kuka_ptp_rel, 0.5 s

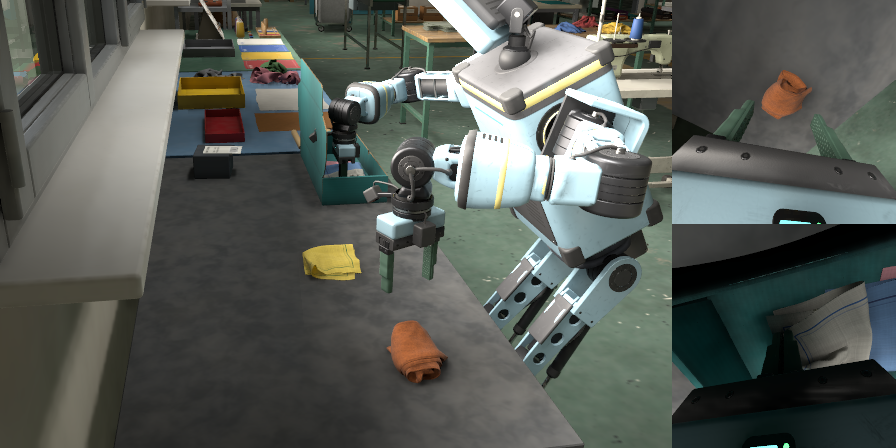R joints 89 72 -72 115 78 -85 43, 433 -375 34, 1 0 -100, -1 -100 0, 3. L joints 134 72 -103 97 95 -92 -42, 483 463 161, 0 1 -100, -92 -40 0, 80. Torso joints 394. Base. Camera 801 1470 710, -17 -90 -40, -98 18 2

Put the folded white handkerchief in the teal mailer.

R: GRIP(1.6)
